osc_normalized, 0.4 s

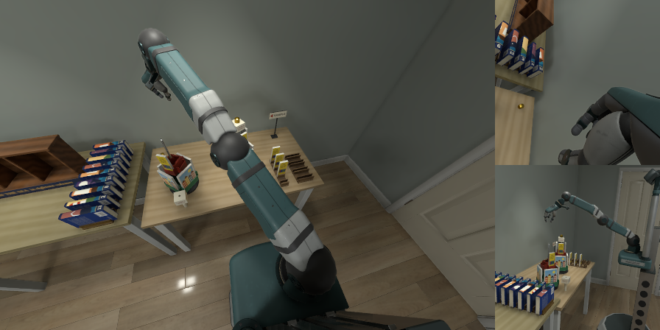R 697 391 537, 28 -17 -95, 58 81 3, 13, tips 15 27 124, 16 67 125, 6 43 75. Base. Head -9 50. Camera 16 161 873, 63 -10 -77, -16 -99 0

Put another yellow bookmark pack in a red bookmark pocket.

[0.238, -0.637, 0.009, 0.039, -0.052, -0.237, 0.72, 0.000, 0.000, 0.000, 0.000, 0.000, 0.000, 0.000, 0.000, 0.000, 0.000, 0.000, 0.000, 0.000, 0.000]
